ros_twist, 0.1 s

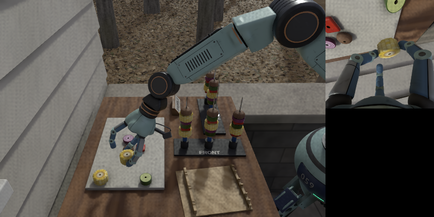R 621 -262 103, 53 -5 -85, 73 54 42, 50, tips 0 -9 147, 45 27 148, -33 19 147. Base. Camera 724 313 656, -31 -76 -57, -92 38 -1

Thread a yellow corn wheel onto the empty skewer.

twist: {linear: {x: -0.171, y: -0.097, z: 0.188}, angular: {x: -0.01, y: -0.01, z: -0.24}}
gripper: {position: 0.035}
thumb: {thumb_x: 0.000, thumb_y: 0.000, thumb_z: 0.000}
index: {index_x: 0.000, index_y: 0.000, index_z: 0.000}
middle: {middle_x: 0.000, middle_y: 0.000, middle_z: 0.000}
cmd_vel: {linear: {x: 0.000, y: 0.000}, angular: {z: 0.00}}
